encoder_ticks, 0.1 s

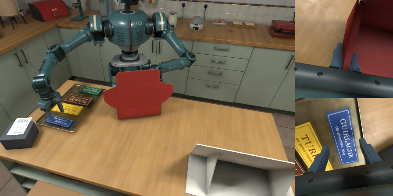R joints 70 50 -65 55 78 -88 -60, 560 -452 62, 4 7 -100, 88 -47 0, 67. L joints 56 29 -67 99 40 -87 60, 531 113 30, 41 0 -91, 0 -100 0, 9. Torso joints 420. Base. Camera 1371 -95 778, -77 13 -63, 17 99 0
2850,2621,1306,2674,2940,1042,1361,67,2683,2383,1291,3171,2508,1064,2732,9,420,0,0,2048

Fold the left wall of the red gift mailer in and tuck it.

2849,2621,1306,2673,2940,1042,1361,67,2671,2385,1288,3168,2498,1081,2734,24,420,0,0,2048
